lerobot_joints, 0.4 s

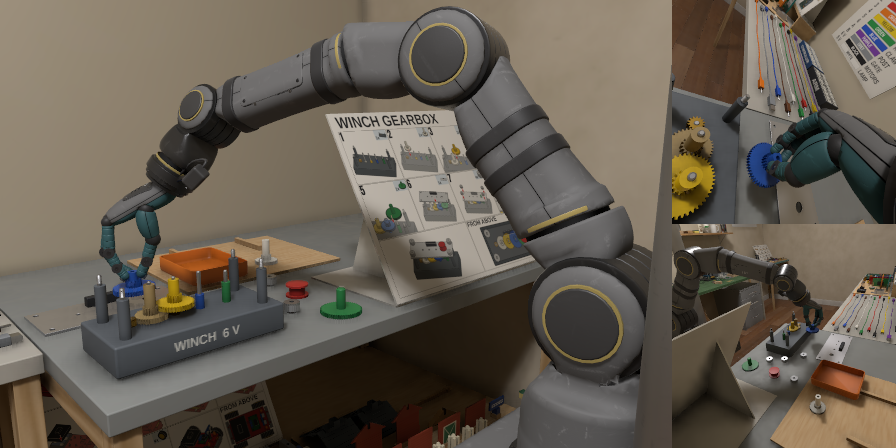R joints -6 29 13 78 20 45 -47, 561 208 79, 0 -1 -100, 62 78 -1, 6, tips 13 30 104, 20 49 105, 5 49 104. Torso joints 387. Base. Camera -160 508 290, 73 -65 -20, -67 -75 -1
{"j1.pos": -5.6, "j2.pos": 28.6, "j3.pos": 13.1, "j4.pos": 78.4, "j5.pos": 20.3, "j6.pos": 44.8, "j7.pos": -46.9, "grip.pos": 8, "thumb_x.pos": 12.7, "thumb_y.pos": 30.0, "thumb_z.pos": 103.8, "index_x.pos": 19.8, "index_y.pos": 49.2, "index_z.pos": 105.0, "middle_x.pos": 5.5, "middle_y.pos": 48.5, "middle_z.pos": 104.2, "t1.pos": 387.3, "forward.pos": 0.0, "left.pos": 0.0, "turn_left.pos": 0.0}

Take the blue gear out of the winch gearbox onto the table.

{"j1.pos": -1.4, "j2.pos": 39.2, "j3.pos": 18.3, "j4.pos": 72.4, "j5.pos": 22.8, "j6.pos": 47.4, "j7.pos": -63.3, "grip.pos": 0, "thumb_x.pos": 13.7, "thumb_y.pos": 34.2, "thumb_z.pos": 103.0, "index_x.pos": 19.6, "index_y.pos": 47.0, "index_z.pos": 104.4, "middle_x.pos": 5.4, "middle_y.pos": 46.7, "middle_z.pos": 103.4, "t1.pos": 387.3, "forward.pos": -0.1, "left.pos": 0.0, "turn_left.pos": 0.0}
